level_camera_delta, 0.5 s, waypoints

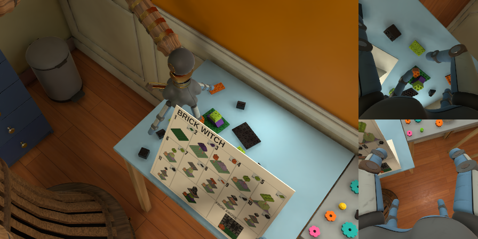R 169 961 93, 45 87 20, -15 29 -94, 195, tips 0 -110 179, 109 0 179, 0 109 179, -109 0 179. L -11 1137 707, 0 100 0, -65 0 76, 54, tips 0 40 171, 146 0 158, 0 -34 164, -143 0 160. Base. Camera 1198, -2 86 51, 100 2 0

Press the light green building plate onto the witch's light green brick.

R500500500500500500500 L477533502500500500488t500493496i498500501m500506496r499500499 B500500500
